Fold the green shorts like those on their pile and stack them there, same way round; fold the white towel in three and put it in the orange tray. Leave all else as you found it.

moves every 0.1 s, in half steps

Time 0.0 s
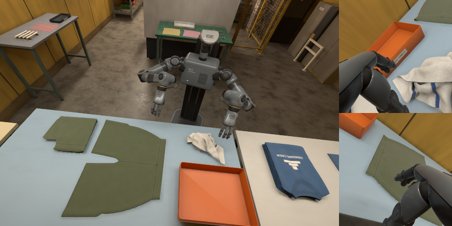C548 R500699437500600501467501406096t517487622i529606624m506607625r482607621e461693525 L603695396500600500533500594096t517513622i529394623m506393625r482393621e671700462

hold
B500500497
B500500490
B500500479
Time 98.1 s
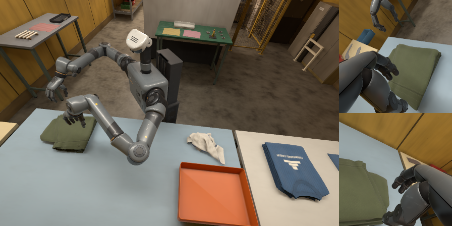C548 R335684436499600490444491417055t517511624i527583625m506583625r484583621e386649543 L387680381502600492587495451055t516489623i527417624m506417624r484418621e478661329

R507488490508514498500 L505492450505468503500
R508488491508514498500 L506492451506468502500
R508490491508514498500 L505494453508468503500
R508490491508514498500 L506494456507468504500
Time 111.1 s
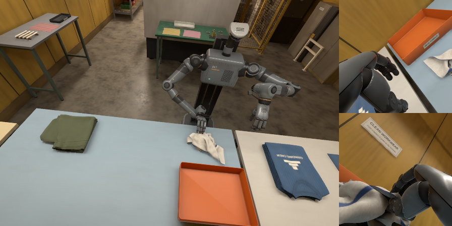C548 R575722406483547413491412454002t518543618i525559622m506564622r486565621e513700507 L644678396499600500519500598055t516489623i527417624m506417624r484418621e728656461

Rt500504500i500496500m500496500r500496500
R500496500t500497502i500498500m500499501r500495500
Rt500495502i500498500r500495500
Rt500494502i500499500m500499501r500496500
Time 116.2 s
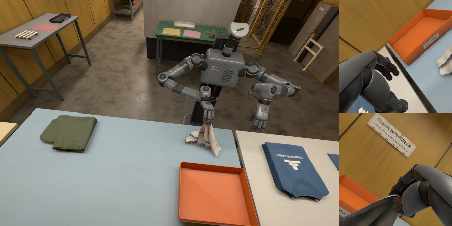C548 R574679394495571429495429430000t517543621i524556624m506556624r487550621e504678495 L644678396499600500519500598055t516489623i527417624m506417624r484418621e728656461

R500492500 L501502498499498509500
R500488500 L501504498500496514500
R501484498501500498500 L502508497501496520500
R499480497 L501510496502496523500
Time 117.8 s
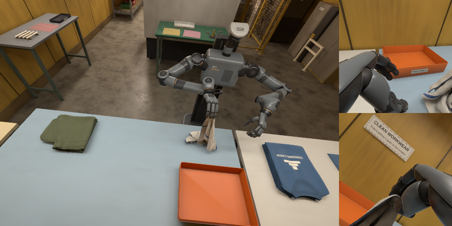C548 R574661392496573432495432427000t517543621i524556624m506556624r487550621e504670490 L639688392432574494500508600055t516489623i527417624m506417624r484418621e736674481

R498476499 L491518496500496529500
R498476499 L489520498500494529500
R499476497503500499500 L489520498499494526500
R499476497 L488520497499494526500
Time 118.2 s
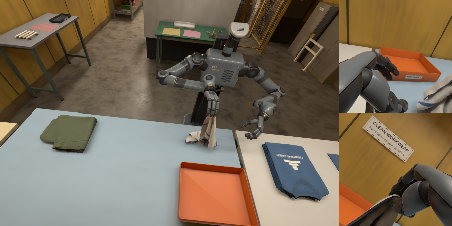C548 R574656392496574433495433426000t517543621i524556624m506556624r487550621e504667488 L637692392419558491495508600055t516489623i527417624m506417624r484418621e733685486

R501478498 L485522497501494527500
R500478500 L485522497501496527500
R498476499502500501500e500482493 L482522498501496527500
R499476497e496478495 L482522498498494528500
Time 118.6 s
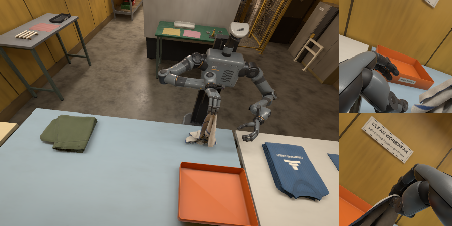C548 R574651391496575434495433425000t517543621i524556624m506556624r487550621e505664486 L633696391409540488490506599055t516489623i527417624m506417624r484418621e727696491

R501476498503500499500e500482493 L481522499498494528500
R500476500 L479524498501494527500
R500476500 L478524497501494527500
R499478497503500499500 L477524499501494527500
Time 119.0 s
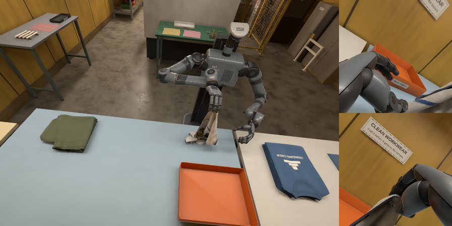C548 R574647391496576435495435425000t517543621i524556624m506556624r487550621e505661485 L628700390403521484484503599055t516489623i527417624m506417624r484418621e717708496

R499476497 L477526499499494526500
R500478500 L477522499499496523500
R500482500 L481518499500496522500
R501486498502500501500 L486514500500496517500
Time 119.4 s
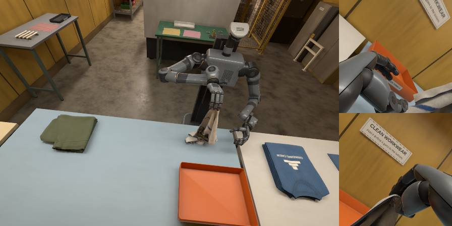C548 R574642390497576435495435424000t517543621i524556624m506556624r487550621e506659483 L623704390402504481481501598055t516489623i527417624m506417624r484418621e708715501

R500490500 L490510501499498512500
L496506499
R500498500
hold
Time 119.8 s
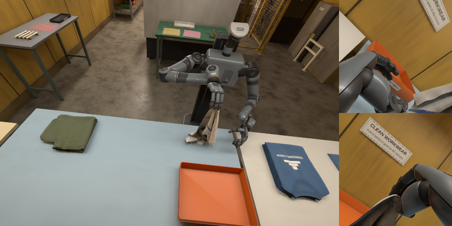C548 R574641390496577436495436423000t517543621i524556624m506556624r487550621e506658483 L622705390402500480480500598055t516489623i527417624m506417624r484418621e706716501

hold
hold
Rt505530483
hold
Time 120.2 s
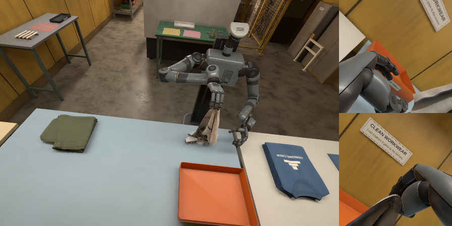C548 R574641390496577436495436424000t517543621i524556624m506556624r487550621e506658483 L623705390402500480480500598055t516489623i527417624m506417624r484418621e706716501

hold
hold
hold
hold
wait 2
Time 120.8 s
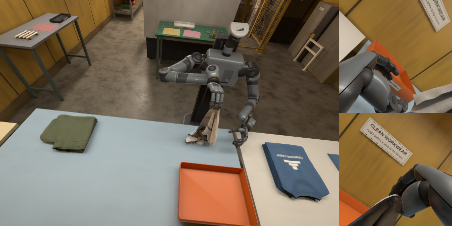C548 R574641390496577436495436424000t517543621i524556624m506556624r487550621e506658483 L623705390402500480480500598055t516489623i527417624m506417624r484418621e706716501

hold
hold
hold
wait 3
Le504498498
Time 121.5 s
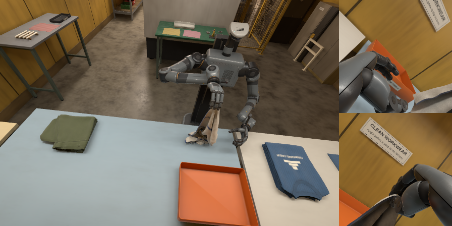C548 R574641390496577436495436424000t517543621i524556624m506556624r487550621e506658483 L623705390402500480480500598055t516489623i527417624m506417624r484418621e706716501

Le513494492
L500500500502498501500e518490488
L500498500e515490488
L500498500e511492491
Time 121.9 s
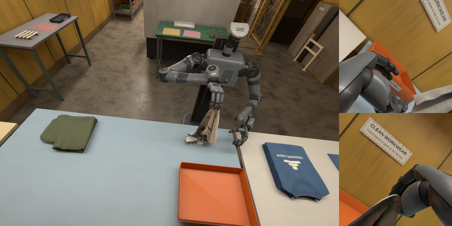C548 R574641390496577436495436424000t517543621i524556624m506556624r487550621e506658483 L623704390402500479479500598055t516489623i527417624m506417624r484418621e709714499

Le507494493
L500500500
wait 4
L500498500
hold
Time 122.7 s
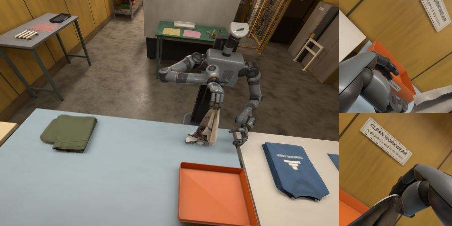C548 R574641390496577436495436424000t517543621i524556624m506556624r487550621e506658483 L623704390402500480480500598055t516489623i527417624m506417624r484418621e710714499

Lt501496500i500503500m500503500r500503500e487506498
L494500501499496502500t501494500i500505500m500505500r500505500
L489500502499492502500i500505500e472516505
L481500504500486500500t500496500i500505500m500505500r500505500e471516507
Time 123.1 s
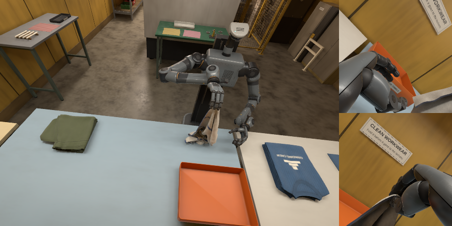C548 R574641390496577436495436424000t517543621i524556624m506556624r487550621e506658483 L622704389403500476476500597045t517484623i526422624m506422624r485422621e707715500

L468502508501482498500t500497500i500502500m500501500e462520510
L460504509500476500500t501484498i499508499m500504499e443528520
L460500509499474502500t500499500i500501500m500501500e431530528
L461498508500472500500t501489498i499508499m500505499e418528532
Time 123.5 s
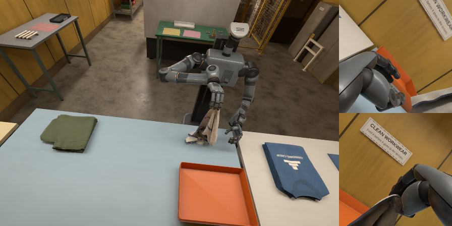C548 R574641390496577436495436424000t517543621i524556624m506556624r487550621e506658483 L614704390409500458458500591033t517476623i526427624m506425624r485425621e696720503

L461498508500472500500t499507501i500498501m500500501e410524533
L464498507500476500500e413518533
L469498506500480500500e421510528
L478498504500484500500i500498500e442504521
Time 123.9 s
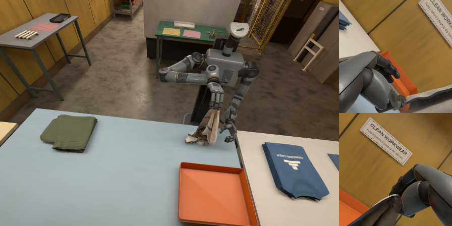C548 R574641390496577436495436424000t517543621i524556624m506556624r487550621e506658483 L607704391418500443443500582038t517481624i526426625m506425625r485425621e678724510

L483500503500490500500e461500512
Le479500505
L498500499500498500500
L500500500
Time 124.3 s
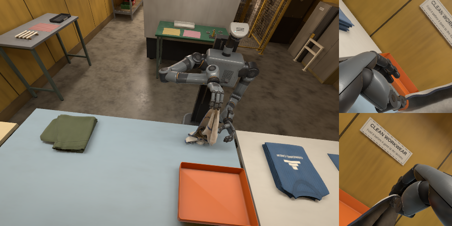C548 R574642390496577436495436424000t517543621i524556624m506556624r487550621e506658483 L605704391420500440440500580039t517481624i526425625m506425625r485425621e672725512

hold
hold
L498500499
L494500494
L490498491
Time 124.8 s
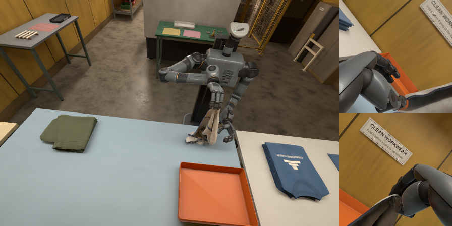C548 R574641390496577436495436424000t517543621i524556624m506556624r487550621e506658483 L604704390420500440440500580039t517481624i526425625m506425625r485425621e671725512

L486498488
L482498488
L480498487
L480498484
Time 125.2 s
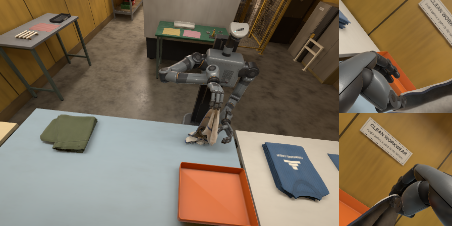C548 R574641390496577436495436424000t517543621i524556624m506556624r487550621e506658483 L600703387420500440440500580039t517481624i526425625m506425625r485425621e668724508

L480500484e492498476
L480498484e499498473
L481498485e500498471
L481498485e501498469
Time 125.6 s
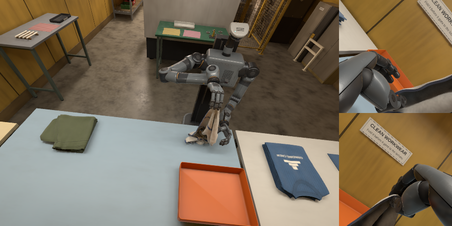C548 R574642390496577436495436424000t517543621i524556624m506556624r487550621e506658483 L596703384420500440440500580039t517481624i526425625m506425625r485425621e667724502

L481498485e501496469
L483498486
L485500487
L488498489499502502500
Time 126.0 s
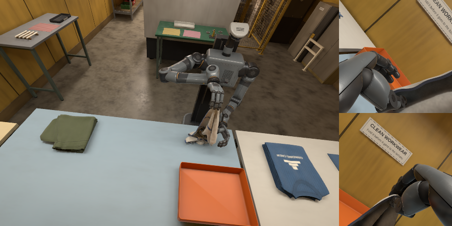C548 R574641390496577436495436424000t517543621i524556624m506556624r487550621e506658483 L592703380420500440440500580039t517481624i526425625m506425625r485425621e666723497

L492498494
L497500498500500500500
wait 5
Lt500499500i500501500m500501500
Lt500494500i499505500m500506500r500505500
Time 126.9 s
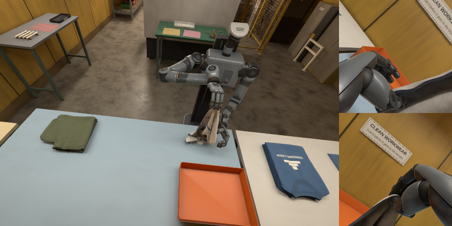C548 R574641390496577436495436424000t517543621i524556624m506556624r487550621e506658483 L591703380420500441441500580039t517481624i526425625m506425625r485425621e666723496

hold
Lt500495500i499506500m500506500r500505500
Lt500496500i499506500m500506500r500505500
Lt500496500i499506500m500506500r500505500
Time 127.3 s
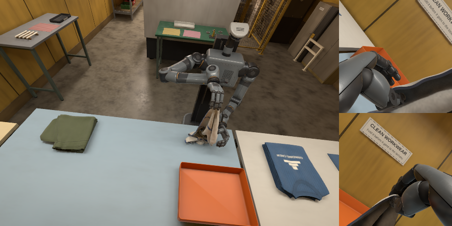C548 R574641390496577436495436424000t517543621i524556624m506556624r487550621e506658483 L591703380420500441441500580025t517475624i525433625m506433625r485431621e666723496

Lt500496500i499506500m500506500r500505500
Lt500496500i499506500m500506500r500505500
Lt500495500i499506500m500506500r500505500
Lt500495500i499506500m500506500r500505500
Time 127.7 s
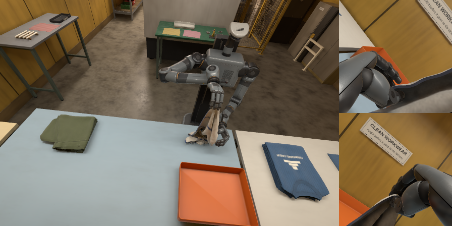C548 R574641390496577436495436424000t517543621i524556624m506556624r487550621e506658483 L591703380420500441441500580012t517470624i525440625m506441625r486438621e666723496

Lt500495500i499506500m500506500r500505500
Lt500495500i499507500m500506500r500505500
Lt500495500i499507499m500506499r500505500
Lt500494500i499507498m500506499r500505500
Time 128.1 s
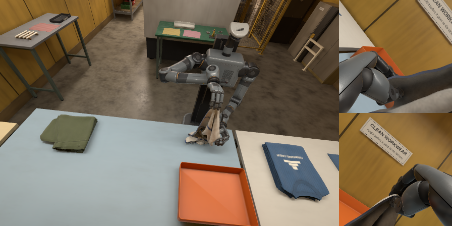C548 R574641390496577436495436424000t517543621i524556624m506556624r487550621e506658483 L591703380420500441441500580001t517466624i524447626m506447626r487444621e666723496

Lt500493499r500505500
Lt501487496i499508497m500505497r501507500
Lt503472488i499517493m500510494
Lt506460479i498524488m500514492
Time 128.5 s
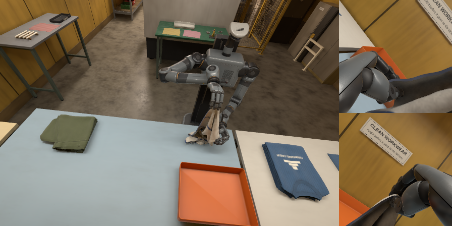C548 R574641390496577436495436424000t517543621i524556624m506556624r487550621e506658483 L591703380420500441441500580000t517464624i524449625m506447626r487451621e666723496

Lt506459478i498525487m500515492
hold
hold
Lt506459478
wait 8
R499498502501500498500 L506494499501500496500
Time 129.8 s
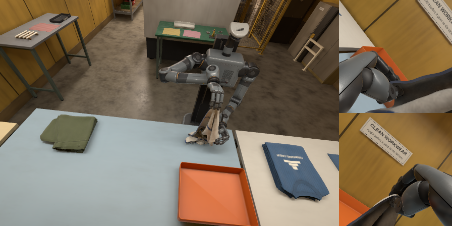C548 R574641390496577436495436423000t517543621i524556624m506556624r487550621e506658483 L592703380420500441441500580000t517463624i524450625m506447626r487453621e666723496

R497496501 L513486499500502493500
R496494502499498497500 L519478501499502487500
R495492504501498496500 L524470500498504482500
R494492506503498495500 L527462499497504479500m500516491e560494465
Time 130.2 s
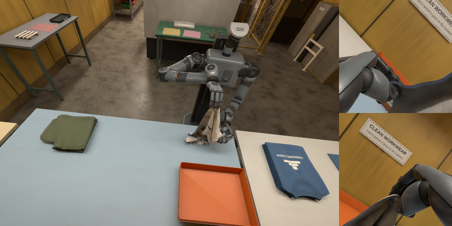C548 R573640391499577436494437423000t517543621i524556624m506556624r487550621e505658484 L596698380419508442443507582000t517463624i524450625m506447626r487453621e670723495

R493490503503498495500 L533460498498504477500e572488454
R494490501502498494500 L533460498500504476500
R493490503502498494500 L531458501499506473500
R491490506502498494500 L531458501498506474500
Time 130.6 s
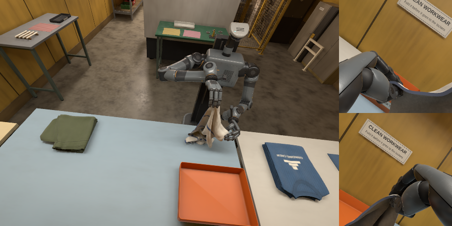C548 R572638391504578438493438422000t517543621i524556624m506556624r487550621e504657485 L603690380420523445448519584000t517463624i524450625m506447626r487453621e684720485

R491490506502500494500 L531458501498506474500
R494490506503500495500 L529458500498504474500e559464455
R495490504503498495500 L530456498498504474500
R493490503502498494500 L530458498498506474500
